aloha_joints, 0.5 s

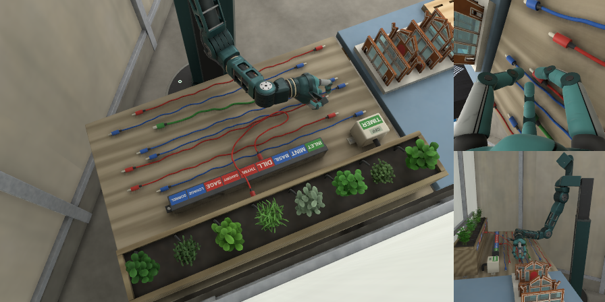R joints -38 17 86 81 -74 106, 318 444 40, -25 67 -70, 24 -66 -71, 21, tips 0 -19 153, 17 10 152, -16 9 153. Torso joints 587. Base. Camera 938 197 1057, -36 -6 -93, -6 100 -4
[-0.659, 0.299, 1.503, 1.422, -1.295, 1.842, 0.14, 0.000, -0.019, 0.153, 0.017, 0.010, 0.152, -0.016, 0.009, 0.153, 0.587, 0.000, 0.000, 0.000]

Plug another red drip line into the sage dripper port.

[-0.667, 0.336, 1.382, 1.447, -1.273, 1.755, 0.14, 0.000, -0.019, 0.153, 0.017, 0.010, 0.152, -0.016, 0.009, 0.153, 0.587, 0.000, 0.000, 0.000]
